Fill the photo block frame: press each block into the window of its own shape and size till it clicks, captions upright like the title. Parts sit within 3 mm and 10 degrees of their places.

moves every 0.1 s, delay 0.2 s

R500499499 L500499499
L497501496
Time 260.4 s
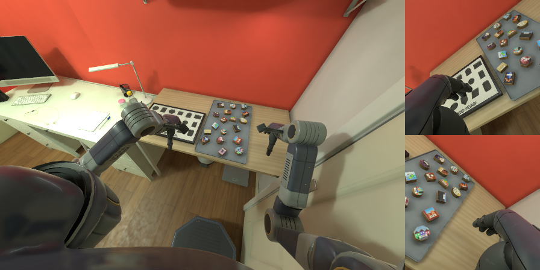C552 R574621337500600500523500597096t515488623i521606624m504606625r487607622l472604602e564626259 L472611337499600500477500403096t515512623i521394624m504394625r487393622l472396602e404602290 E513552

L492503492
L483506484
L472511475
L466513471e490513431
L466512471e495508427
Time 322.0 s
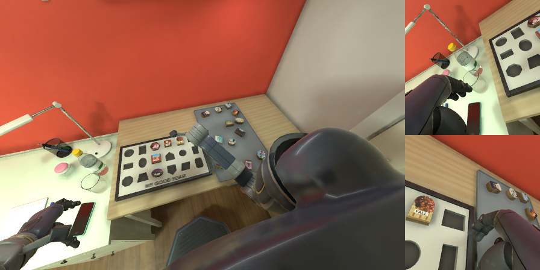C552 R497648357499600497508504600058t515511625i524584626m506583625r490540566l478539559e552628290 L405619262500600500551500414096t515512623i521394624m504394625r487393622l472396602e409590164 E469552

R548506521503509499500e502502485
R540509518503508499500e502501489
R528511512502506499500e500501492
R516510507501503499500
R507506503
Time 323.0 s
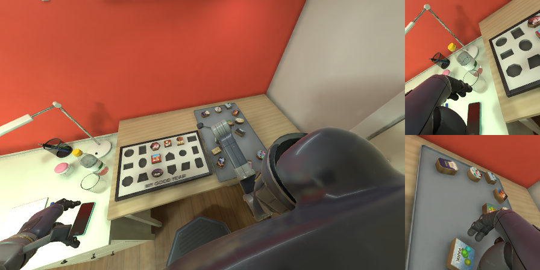C552 R525654370501600503528497596058t515511625i524584626m506583625r490540566l478539559e553630278 L405619262500600500551500414096t515512623i521394624m504394625r487393622l472396602e409590164 E469552

hold
R500500499
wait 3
R501511499t500504500i500495500m500495500
R501520498500501500500
R500514498t500504500i500495500m500495500
R501504499t500504500i500495500m500495500
R501500500t500504500i500494500m500495500
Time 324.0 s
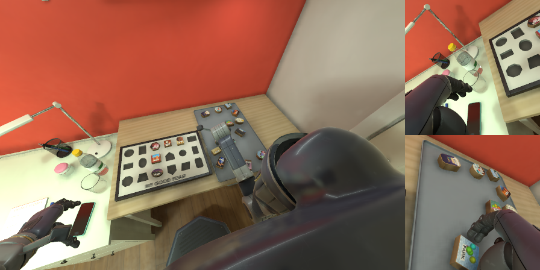C552 R525659370501600502529498596052t515513625i524580626m506580625r490540566l479539559e551631275 L405619262500600500551500414096t515512623i521394624m504394625r487393622l472396602e409590164 E469552

Rt500504500i500494500m500495500
Rt500504500i500494500m500495500
R501498499t500499500i500493500m500495500
R501489499t500507499i499495499m500497499
R500480499500499500500t502526494i498489497m500490496r500501498l500501498
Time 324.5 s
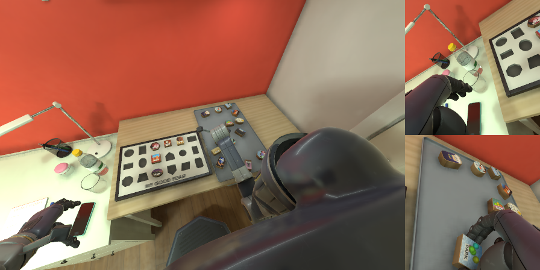C552 R525660370501600503529497596041t515517625i524573626m506573626r490540566l478539559e551631275 L405619262500600500551500414096t515512623i521394624m504394625r487393622l472396602e409590164 E469552

R497477496500495500500t504542486i498483494m500484493r500500497l501501497
R493480492499490501500t505544483i498479493m499482492r500500497
R486485485499481501500t505544483i497477493m499479492r500500497l501501498
R478491478499472501500r500500497l500500498
R471495472499465501500l500500498
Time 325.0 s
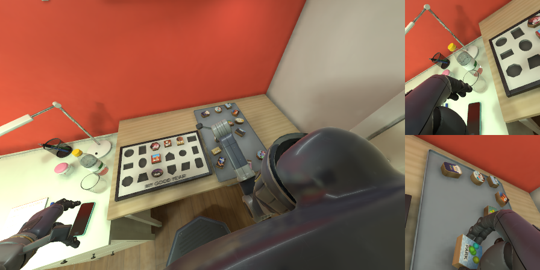C552 R523651368500600502521498598036t515519624i524571625m507571625r490540563l479540556e552630277 L405619262500600500551500414096t515512623i521394624m504394625r487393622l472396602e409590164 E469552

R468497469499461501500r500500497l500500498
R467499469498459501500
R467500469498458501500r500501497l500501498
R467500469498458500500
R467500468498458500500e522499519
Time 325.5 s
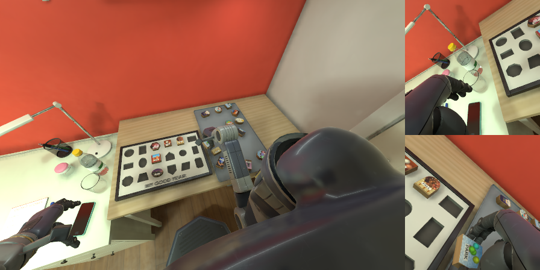C552 R509648355498600500463500593036t515520624i523571626m506571625r490540560l479540554e543631266 L405620262500600500551500414096t515512623i521394624m504394625r487393622l472396602e409590164 E469552

R467501468498458500500r500501499l500501499e531497530
R469503468497459499500e531494538
R471505471498463499500e524492539
R476507476499469499500r499501499
R484509483499479499500
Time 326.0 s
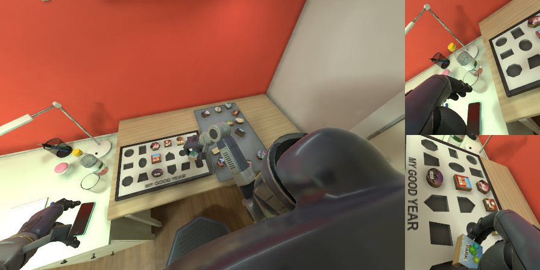C552 R488648336502600495405503531036t515520624i523571626m506571625r490542557l478542551e553630277 L405619262500600500551500414096t515512623i521394624m504394625r487393622l472396602e409590164 E469552

R491508490499488500500
R496505495499494500500
hold
hold
hold
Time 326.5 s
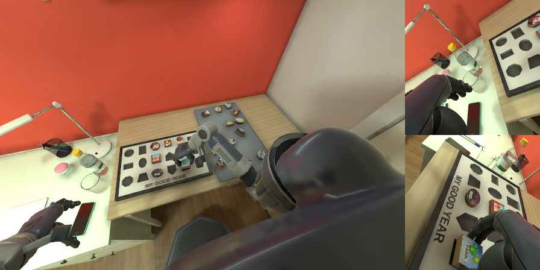C552 R480652328505600495400504495036t515520624i523571626m506571625r489542556l478542551e558627288 L405619262500600500551500414096t515512623i521394624m504394625r487393622l472396602e409590164 E469552

hold
R500505500499500500500t504540485i498478493m499481493r500501499
R499511499497501500500t503533489i499482495m499484494
R500510499t502528492i499485496m499487496
R500506500t502525494i499486497m500488497
R499503501t502523495i499488497m500490497
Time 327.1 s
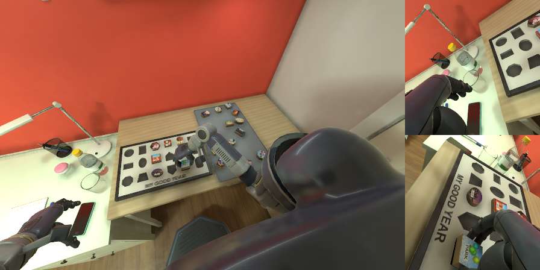C552 R480655328505600492400504495037t515520624i524571626m506571625r490543556l478542551e557627288 L405619262500600500551500414096t515512623i521394624m504394625r487393622l472396602e409590164 E469552

R499501501501500501500t502521495i499489497
R499501501502500503500t502520496i499490498m499491497
R500501500503500504500t502519496
R502502499503500504500t501518496i499491498
R502502498503500504500m500493498
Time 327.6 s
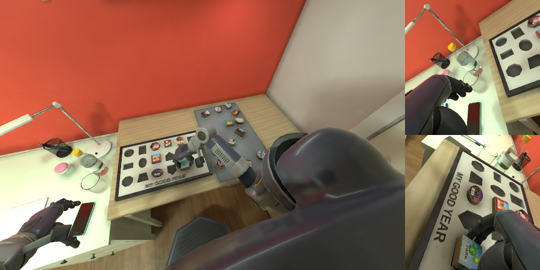C552 R479657328503600493400502496037t515519624i524571626m506571625r490543556l478542551e557628286 L405619262500600500551500414096t515512623i521394624m504394625r487393622l472396602e409590164 E469552

Rt501517497
hold
Ri499492498
hold
Rt501513498i499494499m500495499
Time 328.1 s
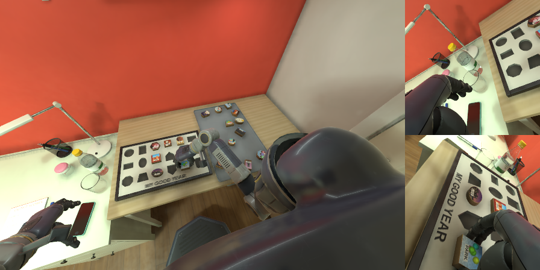C552 R479658328498600497400498496038t515518624i524571626m506571625r490543556l478542551e554630280 L405619262500600500551500414096t515512623i521394624m504394625r487393622l472396602e409590164 E469552

Rt500504500i500498500m500498500
R501501500t500499500i500501500m500501500
Rt500498500i500502500m500502500
R501499500t500497500i500503500m500503500
R501492499t500495500i500504500m500504500
R502485499i500506500m500505500r500498504l501498502
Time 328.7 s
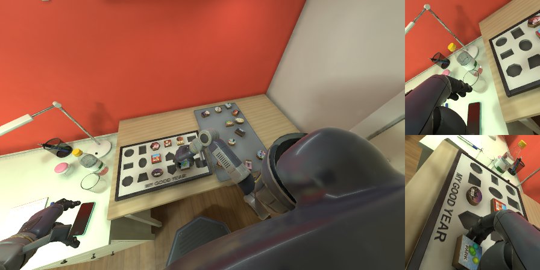C552 R479658328498600497400498496040t515517625i524572626m506572626r490543556l478542551e554630280 L405619262500600500551500414096t515512623i521394624m504394625r487393622l472396602e409590164 E469552

R508485500501500497500t500500499i500504500r500499503l501498503
R514489500502500492500t500502500r500498507l501498506
R518495500502500490500r500500504
R518500500502499490500r500500502l500499503
R511505500502500493500r500500502l500500502
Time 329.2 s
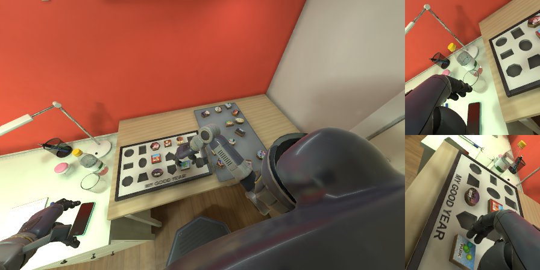C552 R482652328504600498400504496050t515514624i524578626m506578626r490541560l479540554e557629284 L405619262500600500551500414096t515512623i521394624m504394625r487393622l472396602e409590164 E469552

R504508499e502500498
R501512499r500500502l501500502e500501494
R501517499r500500502
R502517500i500502500l500500501
R504515500499499497500i500505501m501504501r500499501
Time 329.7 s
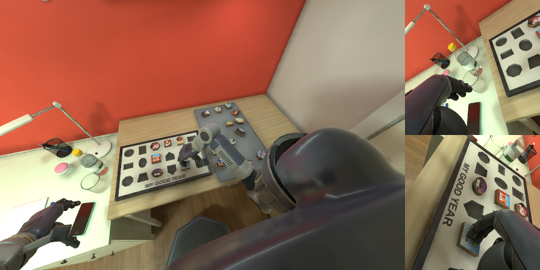C552 R487654329512599501401512496047t515515624i524577625m506577625r490541564l479539559e558628284 L405619262500600500551500414096t515512623i521394624m504394625r487393622l472396602e409590164 E469552

Rm501505501
Ri500507502m501506502
R504512500t500497500i500511502m501511502
R504501500t500492500i500518502m501517502
R504490501i500519501m501519501
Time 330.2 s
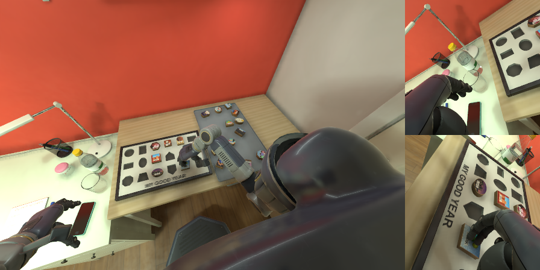C552 R486655329510600501401510496045t515515625i523575624m506575624r490540566l478539560e557629283 L405620262500600500551500414096t515512623i521394624m504394625r487393622l472396602e409591165 E469552

R506487501500497498500i501517500m501515500
R515489502500494499500i501500500m500501500
R530492504500490501500i500494500m500494500
R543494505500485502500i500492500m499492500
R554497508499481502500
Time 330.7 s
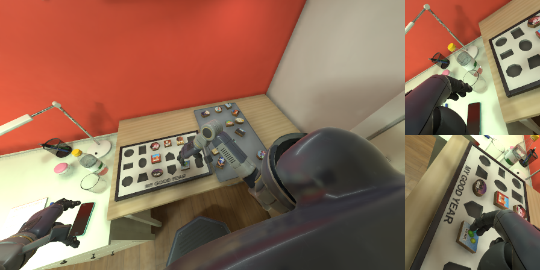C552 R491650329513599501401513491073t515507625i524595625m507595625r490540566l478539560e560627286 L405619262500600500551500414096t515512623i521394624m504394625r487393622l472396602e409590164 E469552

R561499510499478502500e530488504
R563500511499477503500e542479510
R563500511498477503500e552469514
R564500510498477502500e556458516
R563500510498477502500e554450516
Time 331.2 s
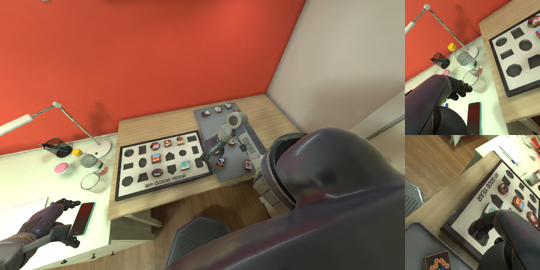C552 R519649334507600504411508456065t515507624i524587625m506587625r490540566l478539560e573622286 L405619262500600500551500414096t515512623i521394624m504394625r487393622l472396602e409590164 E469552

R562500510498478502500e547444518
R562500510498478502500e537442519
R562501510497477501500e527442520
R560502510497478501500e517445523
R554505510498480501500e507460521
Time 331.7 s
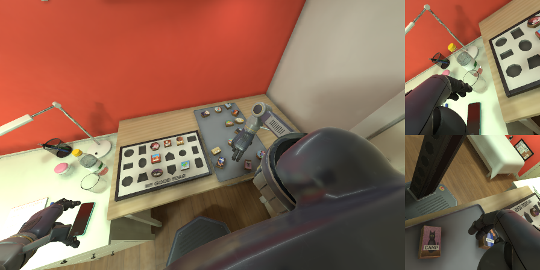C552 R553649340501600502437502422065t515507625i524587625m506587625r490540566l478539560e600594295 L405619262500600500551500414096t515512623i521394624m504394625r487393622l472396602e408590164 E469552

R546509508499483501500e500481515
R531511505499488501500
R518510502499493500500
R507506500
hold
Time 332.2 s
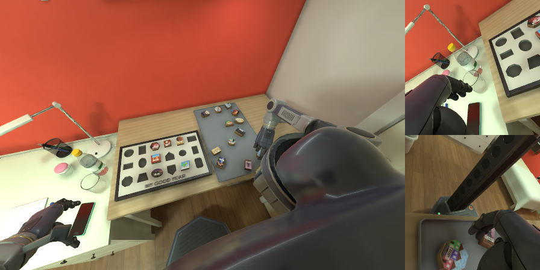C552 R580652345498600498467497406065t515507625i524587625m506587625r490540566l478539560e604577304 L405619262500600500551500414096t515512623i521394624m504394625r487393622l472396602e408590164 E469552

hold
hold
hold
hold
R501511497501499500500t500504500i500495500m500495500
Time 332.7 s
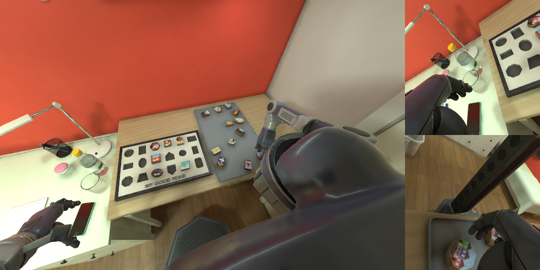C552 R582654345499600497469497405065t515507625i524587625m506587625r490540566l478539560e603578305 L405619262500600500551500414096t515512623i521394624m504394625r487393622l472396602e408590164 E469552

R501520496
R501514497t500504500i500495500m500495500
R500504499t500504500i500495500m500495500
Rt500504500i500495500m500495500
Rt500504500i500495500m500495500
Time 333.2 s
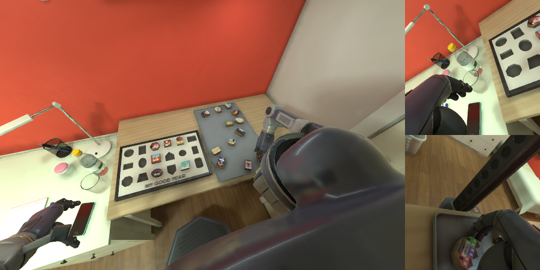C552 R583660345499600498470498405056t515511625i524581625m506581625r490540566l478539560e602581305 L405619262500600500551500414096t515512623i521394624m504394625r487393622l472396602e408590164 E469552

Rt500504500i500495500m500495500
R500497499t500499500i500495500m500495500
R500489499t500507499i500497499m500497499
R499480498t502525495i499490498m500490497r500500498l501501498e505488499
R494477497500501500500t504541488i498483496m500484494r500500497e506486498
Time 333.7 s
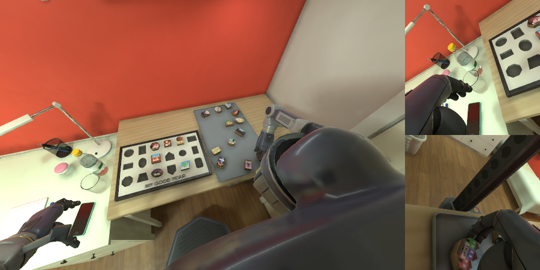C552 R582659345499600498470498405048t515512625i524575626m506575626r490540566l478539560e602580305 L405619262500600500551500414096t515512623i521394624m504394625r487393622l472396602e408590164 E469552

R485479495500503499500t504544486i498479495m500480493l501500497e505486499
R470485493500505499500t504544485i498477494m499478492r500500497l501500497e503488500
R456490490500507500500i497476494r500500497e500496502
R445495488500509500500i497477494l500500498e498506501
R438498486501510500500t505544484r500500497l500500498e495512503
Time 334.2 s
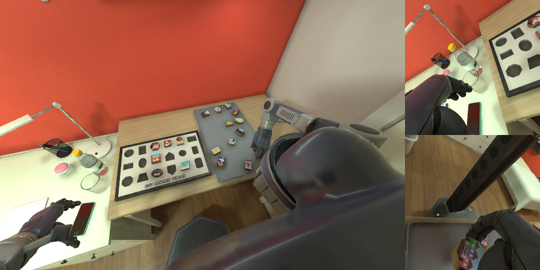C552 R572649342500600498465499406043t515516624i524574625m506575625r490540562l479539556e605574304 L405620262500600500551500414096t515512623i521394624m504394625r487393622l472396602e408591164 E469552

R436499485501511500500e492513507
R436499485500511500500r500501497l500501498e488516510
R436499486500511500500e484521512
R435500486500511499500e481520515
R435500485500511499500r500501499l500501498e479517518
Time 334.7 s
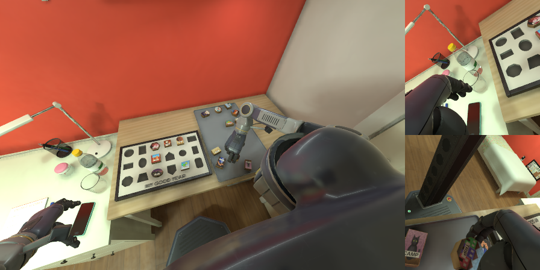C552 R538648335501600499447499415043t515516624i524574625m506574625r490540558l479540553e601580308 L405619262500600500551500414096t515512623i521394624m504394625r487393622l472396602e408591164 E469552

R436499485501511500500e476514520
R436499486501511500500e472513522
R436499486500511500500r500501499e466512524
R436500486500511500500e462510525
R436500486501511500500e458508524
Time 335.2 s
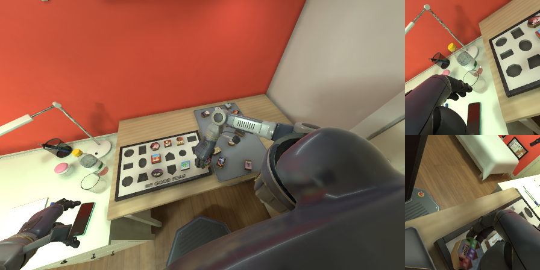C552 R502648327503600498431501428043t515516624i524574625m506574625r490542557l478541551e588588319 L405619262500600500551500414096t515512623i521394624m504394625r487393622l472396602e409591164 E469552

R436500487501511500500e454506523
R436500487501511500500e450505520
R435500487501511500500e446504517
R435500486500511500500e444501514
R436500487500511500500e442499509
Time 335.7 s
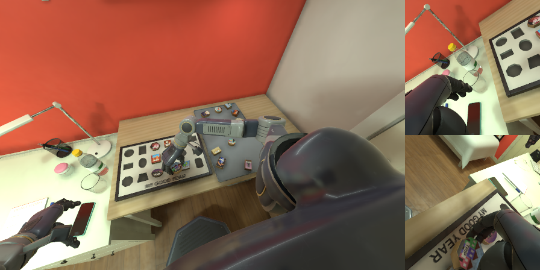C552 R470648320505600497419502442043t515516624i524574625m506574625r490542556l478541551e563592332 L405620262500600500551500414096t515512623i521394624m504394625r487393622l472396602e409591164 E469552

R436500488501511500500e441497504
R436500487501511500500e439495499
R437501487501510500500e440494493
R443504489501509501500e446494489
R453507492501508501500
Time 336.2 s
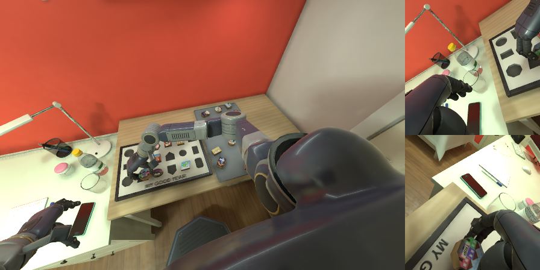C552 R431648311506600496408504461043t515516624i524574625m506574625r490542556l478541551e531591336 L405619262500600500551500414096t515512623i521394624m504394625r487393622l472396602e409590164 E469552

R468508496501506501500
R482507498501504501500
R493504500
hold
hold
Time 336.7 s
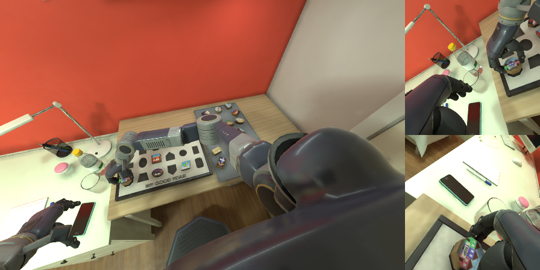C552 R411652307506600495404504472043t515516624i524574625m506574625r490542556l478541551e510589330 L405619262500600500551500414096t515512623i521394624m504394625r487393622l472396602e409590164 E469552

hold
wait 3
R502499501
hold
hold
hold
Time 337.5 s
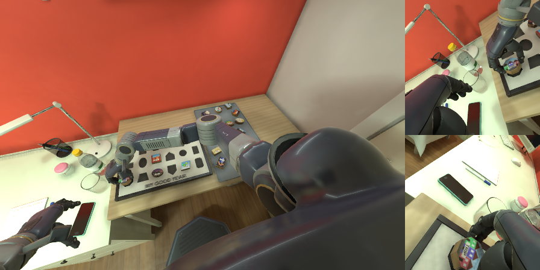C552 R411652308505600496404504472043t515516624i524574625m506574625r490542556l478541551e509590329 L405619262500600500551500414096t515512623i521394624m504394625r487393622l472396602e409590164 E469552

R501506499500500499500t503537488i498481495m500482494r499501499
R501511499499499498500t502531492i499484497m500485496
R501510499t501527494i499486497m500487496
R501507500t501524495i499488498m500488497
R500503500t501522496i499489498m500489497
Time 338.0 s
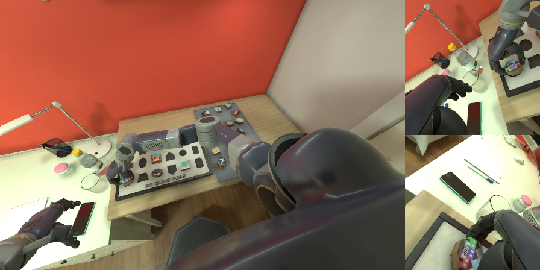C552 R411655308507600495404505471044t515516624i524575625m506575625r490543556l478541551e508591328 L405619262500600500551500414096t515512623i521394624m504394625r487393622l472396602e409590164 E469552

R498501501501500501500t501520496m500490497
R498500501502500502500t501519497i499490499
R500500500502500504500t501518497i499491498m500491497
R502501500502500505500m500492498
R503501499503500505500t502518497
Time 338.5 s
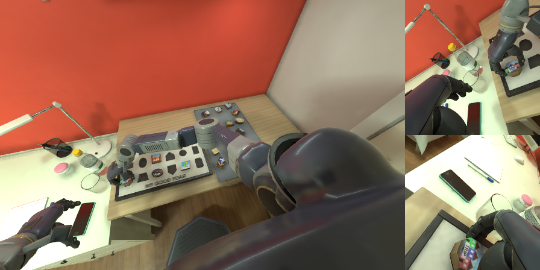C552 R410657308505600496404504471045t514515624i524574626m507575625r490543556l478541551e508592327 L405619262500600500551500414096t515512623i521394624m504394625r487393622l472396602e409590164 E469552

R503501499i499492499
hold
Rt502517498m499492498
hold
Rt501513499i499494499m500494499
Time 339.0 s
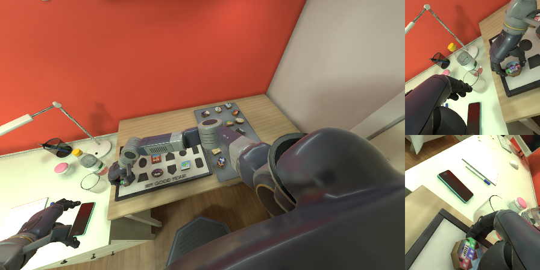C552 R410658308500600499404500471045t515515624i524574626m507575625r490543556l478541551e511593328 L405619262500600500551500414096t515512623i521394624m504394625r487393622l472396602e409590164 E469552

Rt500504500i500498500m500498500
R501501500t500499500i500501500m501501500
Rt500498500i500502500m500502500
R502499500t500497500i500504500m500504500e499496502
R502492499t500496500i500505500m500506500
R502484500500500500500i500507500m500508500r500498504l500499504
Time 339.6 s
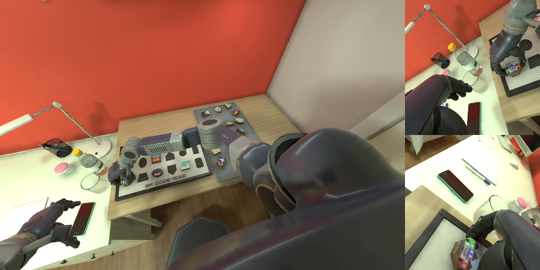C552 R410658308500600499404500471047t515513625i524575626m507575625r490543556l478541551e510593328 L405619262500600500551500414096t515512623i521394624m504394625r487393622l472396602e409591164 E469552

R508484502501500497500t500500499m500505500r500499504l500499503
R515488503502500494500t500501500i500502500m500502500r500498507l501498506
R519494503503500491500l501499503
R519499504503500491500t500501500r500500504
R513505503502500494500r500500502l500500502
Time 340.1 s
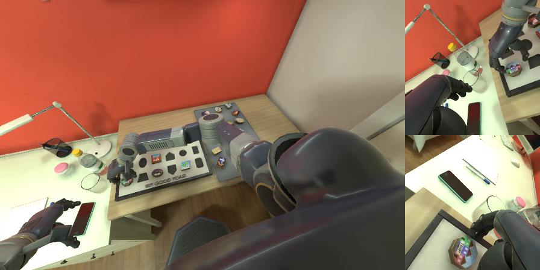C552 R414652309505600501404505471058t515510624i524583626m507583625r490541560l478540554e512589331 L405619262500600500551500414096t515512623i521394624m504394625r487393622l472396602e409591164 E469552

R505508501r500500502
R501512499
R502517500r500500502l501500502
R504517501
Ri500504501
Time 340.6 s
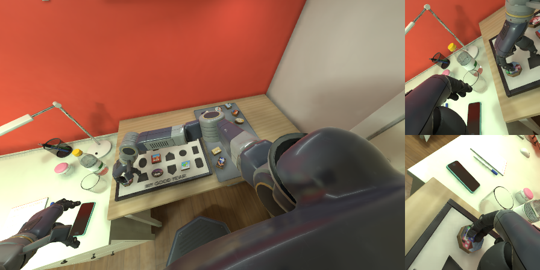C552 R418654310512599503405513472054t515511624i524580625m507580625r490541565l478539558e511588332 L405619262500600500551500414096t515512623i521394624m504394625r487393622l472396602e409591164 E469552

Ri500505501m500504501
Ri499506501m500505501
Ri499507501m500506502
R504515501e498510493
Ri500508501m500507502e499521487
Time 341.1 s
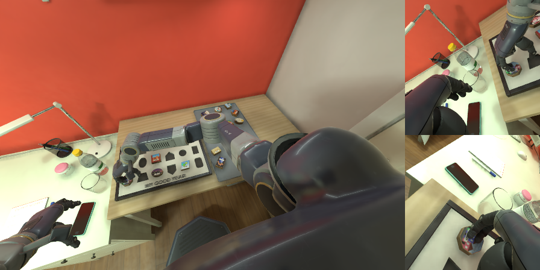C552 R417654310510599502405510472052t515511624i524578625m506579624r490541566l479539560e512589332 L405620262500600500551500414096t515512623i521394624m504394625r487393622l472396602e408591165 E469552

Ri500509501e500526483
Rm500508502e500527481
Ri500510501m500508502e499526479
Ri500511501m500509502e497524478
Re496521477
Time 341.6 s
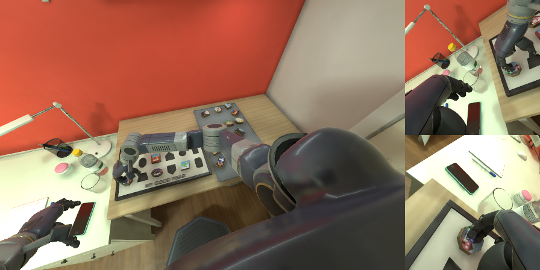C552 R417654311510600502405510471053t515511624i524579625m506580624r490541566l479539560e513599326 L405619262500600500551500414096t515512623i521394624m504394625r487393622l472396602e408591165 E469552

Ri500511501m500509502e496519477
Ri500512501e495517477
Rm500509502e494516476
Rm500509502e493514476
Ri499512500m500509502e493513477
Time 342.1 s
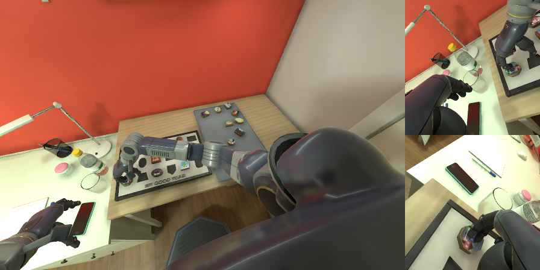C552 R417654311510600503405510471054t515511624i524580625m506581625r490541566l479539560e512610315 L405619262500600500551500414096t515512623i521394624m504394625r487393622l472396602e408591165 E469552

R502516500i499513500e493511477
Rm500509502e492509477
Re492507478
hold
Ri499514500m500509502
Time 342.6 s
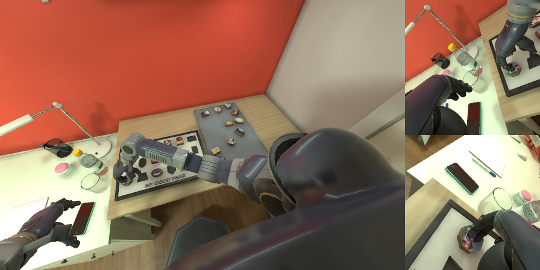C552 R417654311510600503405510471055t515512624i524581626m506582625r490541566l479539560e509617304 L405619262500600500551500414096t515512623i521394624m504394625r487393622l472396602e408591165 E469552

hold
Rm500510502
hold
R502515500t500497500i499517499m500512501
R502504500t500496500i499519498m501514501
R502492500i500519498m501514501
R504488503501503497500i500512498
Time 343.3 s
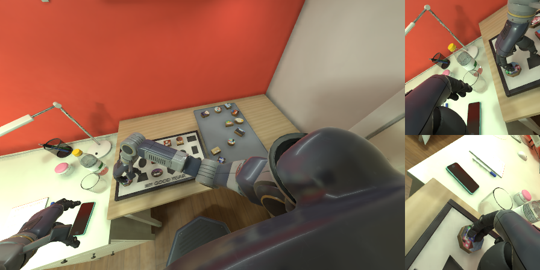C552 R418654311510599503405511471058t515510624i523583626m506584625r490541566l479539560e508618301 L405619262500600500551500414096t515512623i521394624m504394625r487393622l472396602e408591165 E469552

R511489508501506499500i501492500m500498499
R524492517500511500500i501487501m500491499
R535494527500516501500i500488501m500491499
R543497535500520502500i500494501
R548499539500523501500
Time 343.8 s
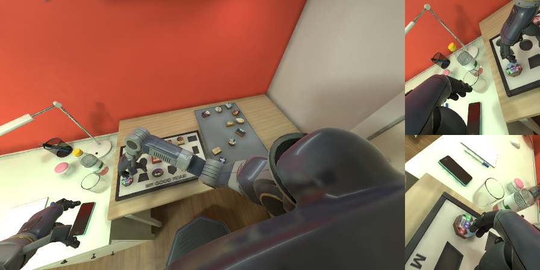C552 R426649316513599502402513484067t515507624i524590625m507590626r490541566l479539560e513619300 L405619262500600500551500414096t515512623i521394624m504394625r487393622l472396602e409590164 E469552

R550499541500524501500
R550499541500524501500
R550500541501524501500
R550500541501524501500
R550500540501524501500
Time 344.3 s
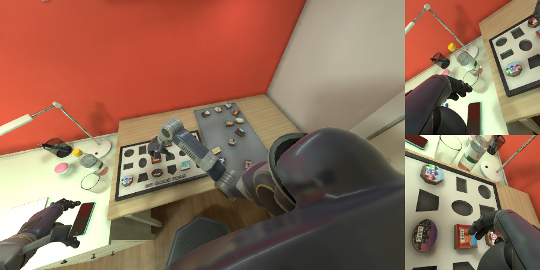C552 R452648338509600497405510528064t515507624i524586626m507586625r490541566l479539560e528626294 L405619262500600500551500414096t515512623i521394624m504394625r487393622l472396602e409591164 E469552

R550500540501524501500
R550500541501524501500
R550500541501524500500
R550500540502524500500
R550500540502525501500
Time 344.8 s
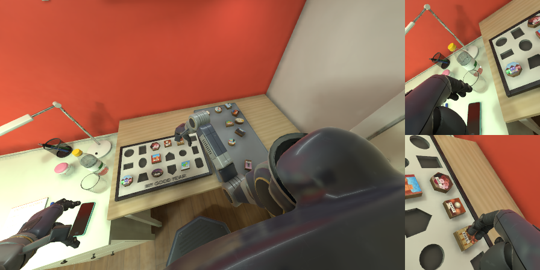C552 R480648361505600495427507569064t515507624i524586626m507586625r490541566l479539560e534629289 L405619262500600500551500414096t515512623i521394624m504394625r487393622l472396602e409591164 E469552

R550500540502525501500
R550499540502524500500
R550499540502524500500
R549500539502524500500
R549500539502524500500
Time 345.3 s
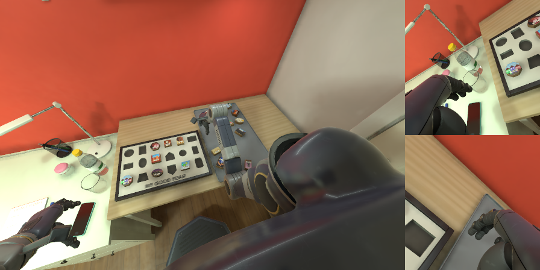C552 R507648384501600496467504594064t515507624i524586626m507586625r490541566l479539560e536628293 L405619262500600500551500414096t515512623i521394624m504394625r487393622l472396602e409591164 E469552

R549499540502524500500
R549499540502524499500
R549499540502524499500
R549500540503524499500
R548502539503524499500
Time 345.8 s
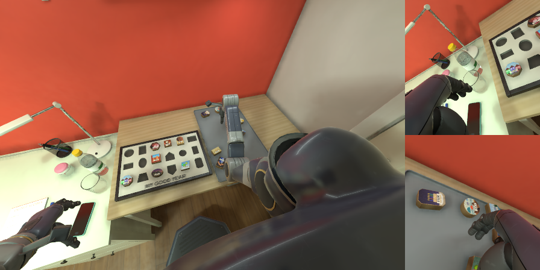C552 R534648407500600498513502599064t515507624i524586626m507586625r490541566l479539560e536622306 L405619262500600500551500414096t515512623i521394624m504394625r487393622l472396602e409591164 E469552

R543505535502522499500
R536508530502519499500
R526510521502513499500
R515509512501507499500
R506505505501503499500
